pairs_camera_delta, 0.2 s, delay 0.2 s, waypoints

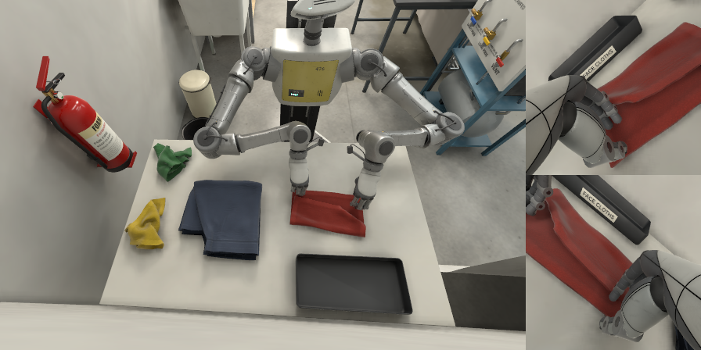R 150 52 986, 4 51 86, -1 86 -51, 15, tips 15 28 134, 17 72 135, 7 47 80, -11 43 71. L 356 91 949, 3 50 86, 24 -84 48, 27, tips 15 -29 134, 25 -72 135, 6 -72 135, -11 -74 132. Base. Camera 919, -4 -49 -87

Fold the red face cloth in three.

R: position x=-1 y=+13 z=-3 rotation rx=-0.1 ry=-0.3 rz=-0.6 grip=-1 thumb thumb_x=+0 thumb_y=+0 thumb_z=+0 index index_x=-1 index_y=+0 index_z=+0 middle middle_x=+0 middle_y=+0 middle_z=-1 ring ring_x=+0 ring_y=+0 ring_z=-1 | L: position x=+1 y=+3 z=+6 rotation rx=+0.0 ry=+0.2 rz=+0.3 grip=+1 thumb thumb_x=+0 thumb_y=+0 thumb_z=+0 index index_x=+0 index_y=+0 index_z=+0 middle middle_x=+0 middle_y=-1 middle_z=+0 ring ring_x=+0 ring_y=+0 ring_z=+0 | base forward=+0 left=+0 turn_left=+0.0
